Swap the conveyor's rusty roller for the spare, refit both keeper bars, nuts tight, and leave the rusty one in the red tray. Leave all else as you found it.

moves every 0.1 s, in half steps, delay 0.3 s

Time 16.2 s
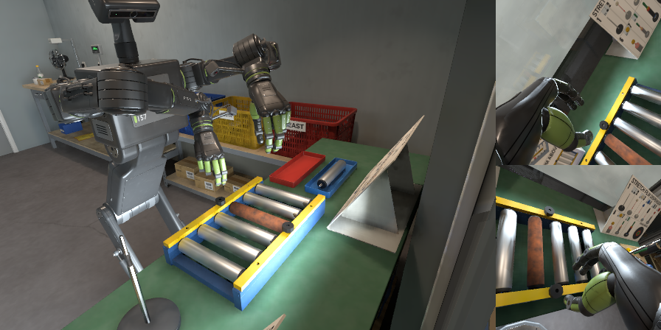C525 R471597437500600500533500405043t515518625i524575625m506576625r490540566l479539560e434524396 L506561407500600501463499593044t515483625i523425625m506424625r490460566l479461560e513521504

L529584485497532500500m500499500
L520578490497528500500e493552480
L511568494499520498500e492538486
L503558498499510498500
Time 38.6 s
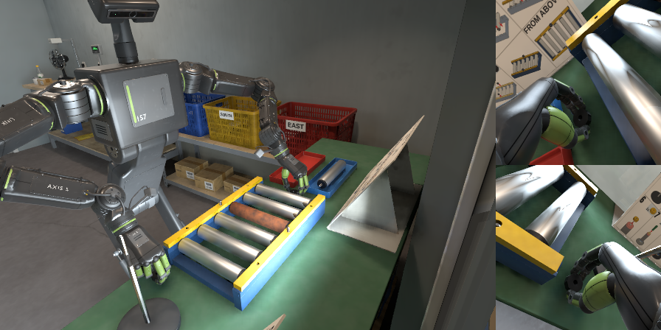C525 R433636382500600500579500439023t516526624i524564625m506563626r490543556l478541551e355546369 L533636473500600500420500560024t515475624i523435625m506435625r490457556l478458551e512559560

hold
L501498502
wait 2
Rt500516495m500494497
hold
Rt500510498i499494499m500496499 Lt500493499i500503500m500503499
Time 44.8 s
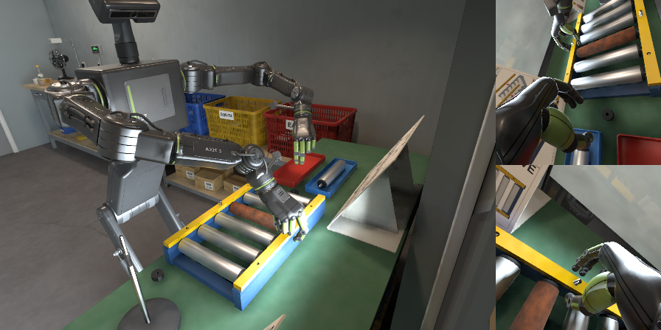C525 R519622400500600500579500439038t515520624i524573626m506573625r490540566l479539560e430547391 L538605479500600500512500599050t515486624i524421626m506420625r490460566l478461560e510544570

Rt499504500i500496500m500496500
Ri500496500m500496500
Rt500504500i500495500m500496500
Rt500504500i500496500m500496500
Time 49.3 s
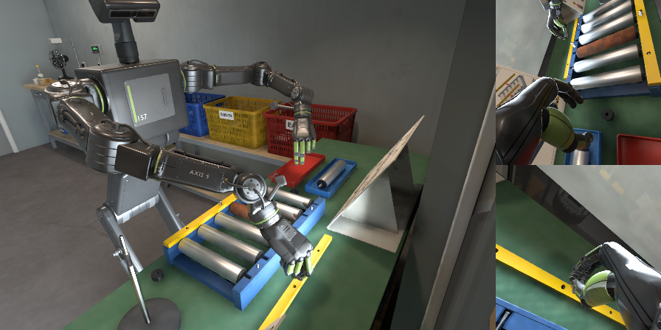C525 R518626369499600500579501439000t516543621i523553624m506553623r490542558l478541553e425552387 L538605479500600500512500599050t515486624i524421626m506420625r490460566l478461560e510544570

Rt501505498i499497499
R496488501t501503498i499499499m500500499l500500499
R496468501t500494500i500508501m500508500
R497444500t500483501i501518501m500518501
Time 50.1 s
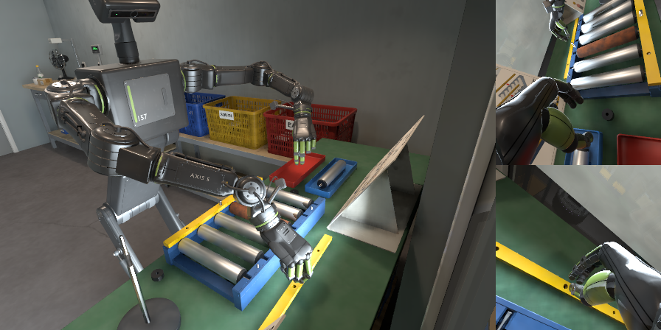C525 R517625369500600500579500438009t515535624i524559626m507560625r490540566l479539559e425551387 L538605479500600500512500599050t515486624i524421626m506420625r490460566l478461560e510544570

R444466578
R435492590
R433500594e479490486
R432500592e488492491
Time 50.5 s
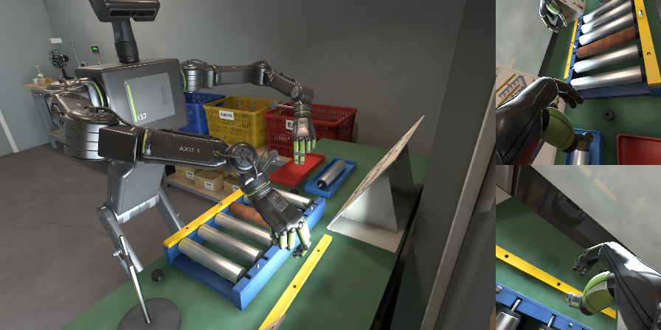C525 R513609375501600500579499438037t515521624i524573625m506573626r490540566l479539560e419540380 L538604479500600499512500599050t515486624i524421626m506420625r490460566l478461560e510543570

R432500592e496496498
R433498594e500498500
R433500594e509500506
R435502590e516502511
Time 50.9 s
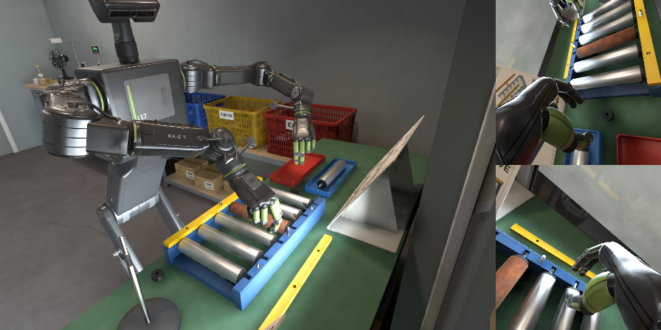C525 R500608395501600499579499438038t515521625i524573625m506573626r490540566l479539560e413537377 L538605479500600500512500599050t515486624i524421626m506420625r490460566l478461560e510544570

R437502589e523506513
R440502583e528508517
R446500574501500502500
R451500565
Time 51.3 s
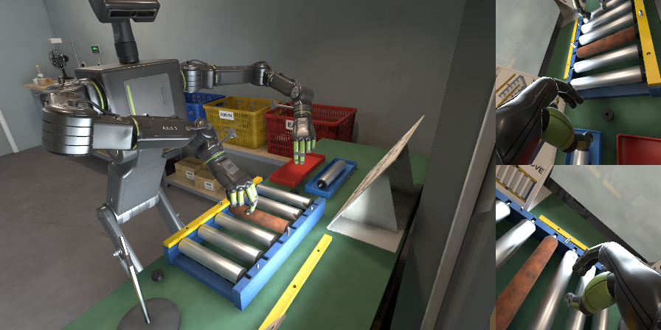C525 R488607412501600499579499438038t515521625i524573625m506573626r490540566l479539560e414537377 L538604479500600500512500599050t515486624i524421626m506420625r490460566l478461560e510544569

R460502553
R469510542501500502500
R479518529
R487520515
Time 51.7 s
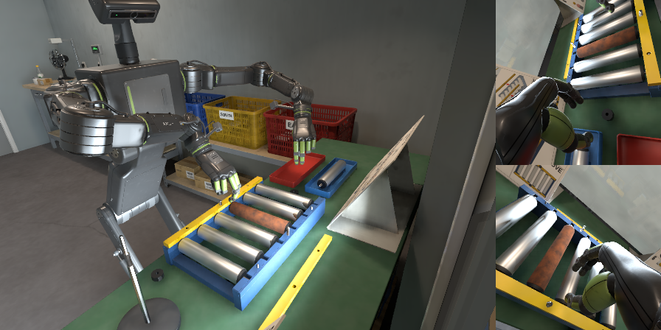C525 R476608431501600500579499438038t515521625i524573625m506573626r490540566l479539560e420539381 L538605479500600500512500599050t515486624i524421626m506420625r490460566l478461560e510544569

R492510506
hold
hold
R497516500e504504505
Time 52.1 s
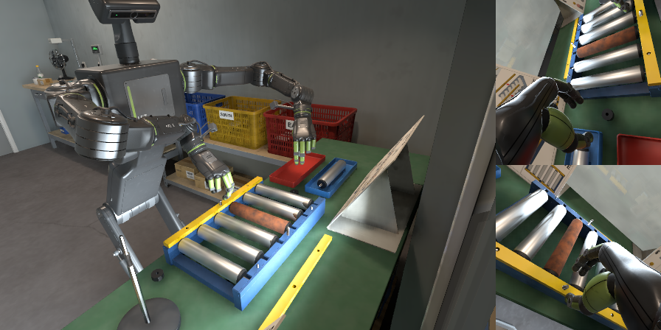C525 R471611437500600500579500438038t515521625i524573625m506573626r490540566l479539560e423543384 L538605479500600500512500599050t515486624i524421626m506420625r490460566l478461560e510544569

R499534498
R499540498
R498536497
R496528498
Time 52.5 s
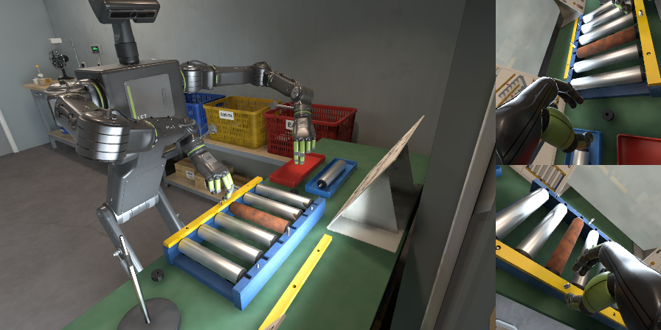C525 R471613438500600500579500438038t515521625i524573625m506573626r490540566l479539560e424544385 L538604479500600500512500599050t515486624i524421626m506420625r490460566l478461560e510544569

R497520500
R497510500
R497502500
hold
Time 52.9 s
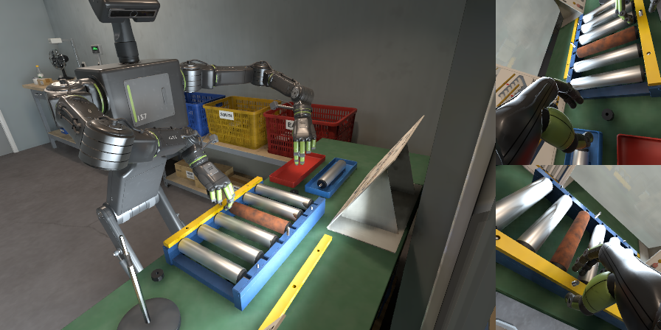C525 R471621437500600500579500438038t515521625i524573625m506573626r490540566l479539560e424549385 L538605479500600500512500599050t515486624i524421626m506420625r490460566l478461560e510544569

Rt500506500i500495500m500494500
hold
Rt500506500i500495500m500494500
Rt500505500i500495500m500494499
Rt500505500i500495500m500494500
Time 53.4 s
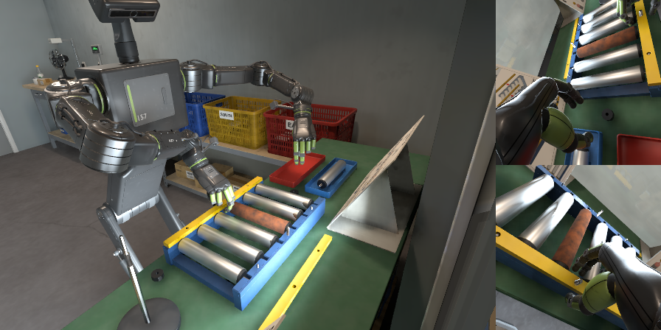C525 R471622437500600500579500438035t515522625i524572625m506572626r490540566l479539560e424550385 L538605479500600500512500599050t515486624i524421626m506420625r490460566l478461560e510544569

Rt500505500i500495500m500494500
Rt500499500i500495500m500498500
Ri500495500m500500499
Rt500507498i499498499m500496498l500500499
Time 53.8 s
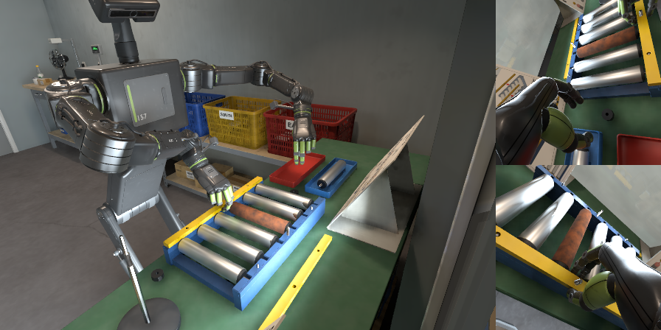C525 R471622437500600500579500438021t515528625i524565625m506564625r490540566l479539560e424550385 L538605479500600500512500599050t515486624i524421626m506420625r490460566l478461560e510544569

Rt501517495i499496498m499492497r500501498l500500498
Rt502524492i498493497m499489496r500500497l501500497
Rt502524492i499491497m499489496r500500497
Rr500500497l501501497
Rm500488495r500500497
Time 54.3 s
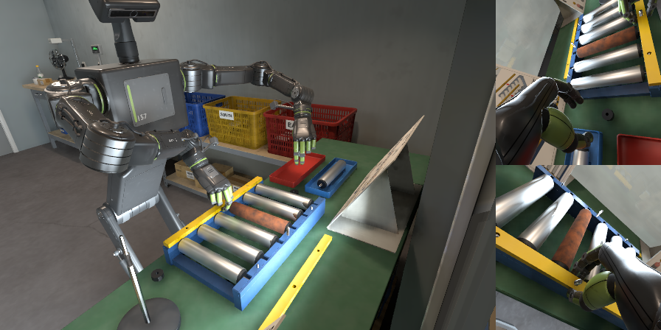C525 R471622437500600500579500438018t515529624i524562625m506562625r490540566l478539559e424550385 L538605479500600500512500599050t515486624i524421626m506420625r490460566l478461560e510544569

Rr500500497l500500498
Rr500500497l500500498
hold
R498496501i498491497r500501497l500501498
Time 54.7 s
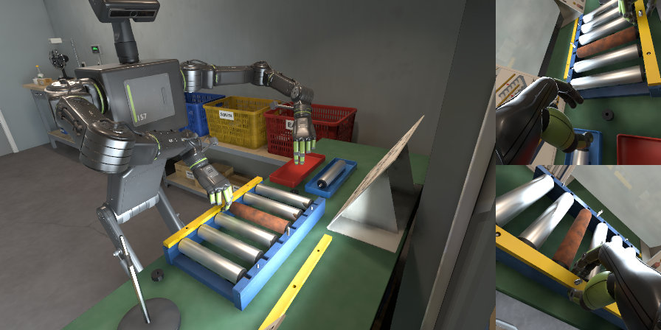C525 R471622437500600500579500438017t515530624i524562625m506562625r490540562l479540555e424550385 L538605479500600500512500599050t515486624i524421626m506420625r490460566l478461560e510544569

R498488501
R497478500
R499472498r499501499l500501499e501476494
R497470500
